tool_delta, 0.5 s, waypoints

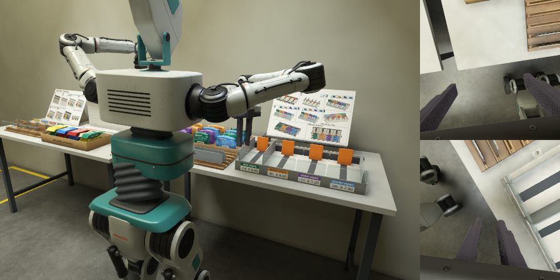R 151 368 1135, 0 100 0, 90 0 43, 28. L -336 240 1394, 0 100 0, 90 0 -45, 128. Base. Camera 531, 0 30 95, 100 -2 0

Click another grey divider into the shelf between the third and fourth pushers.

R501500501500501501500 L499498500 B499500639
